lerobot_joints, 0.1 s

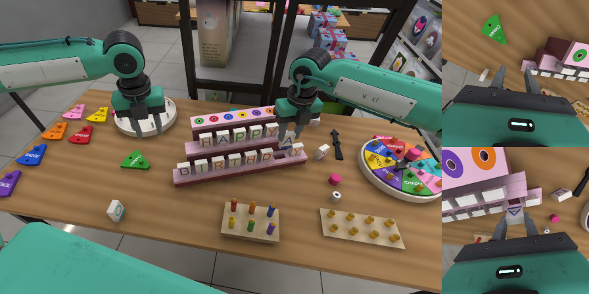R joints 90 19 -90 86 -90 90 -142, 619 -25 942, 0 -1 -100, 49 -87 0, 37. L joints 108 69 -104 122 96 -90 83, 470 337 987, 0 1 -100, 50 -87 -1, 42. Torso joints 597. Base. Camera 131 27 1386, 64 21 -74, 31 -95 0
{"right_j1.pos": 90.0, "right_j2.pos": 18.8, "right_j3.pos": -90.5, "right_j4.pos": 86.3, "right_j5.pos": -90.1, "right_j6.pos": 89.7, "right_j7.pos": -141.5, "right_grip.pos": 33, "left_j1.pos": 107.8, "left_j2.pos": 68.7, "left_j3.pos": -103.8, "left_j4.pos": 122.5, "left_j5.pos": 96.3, "left_j6.pos": -89.5, "left_j7.pos": 82.8, "left_grip.pos": 38, "t1.pos": 596.6, "forward.pos": 0.0, "left.pos": 0.0, "turn_left.pos": 0.0}

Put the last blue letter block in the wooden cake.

{"right_j1.pos": 87.8, "right_j2.pos": 17.6, "right_j3.pos": -91.8, "right_j4.pos": 85.1, "right_j5.pos": -92.4, "right_j6.pos": 87.4, "right_j7.pos": -142.8, "right_grip.pos": 25, "left_j1.pos": 107.8, "left_j2.pos": 68.7, "left_j3.pos": -103.8, "left_j4.pos": 122.5, "left_j5.pos": 96.3, "left_j6.pos": -89.5, "left_j7.pos": 82.9, "left_grip.pos": 38, "t1.pos": 596.7, "forward.pos": 0.1, "left.pos": -0.1, "turn_left.pos": 0.0}
